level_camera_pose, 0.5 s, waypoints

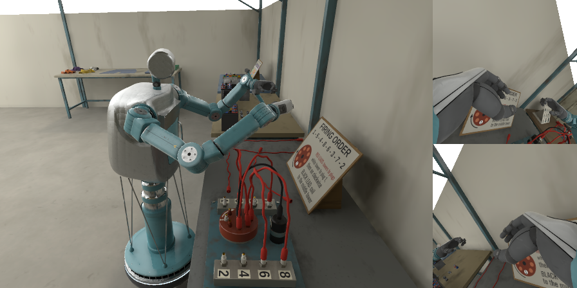R 252 304 1055, -1 27 96, 99 -15 5, 29, tips 15 24 125, 21 69 125, 4 68 125. L 263 307 1366, -11 13 -99, -99 5 12, 29, tips 16 -25 124, 22 -69 126, 4 -69 125. Base. Camera 699, -1 41 91, 100 2 0
R563576514499527596599485505029t500500500i500500500m500500500 L566577592489513401401505512029t500500500i500500500m500500500 B500500500

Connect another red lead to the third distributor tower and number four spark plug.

R563576514499527596599485505030t500500499 L566577591489513402401505512029i500499499 B492511554
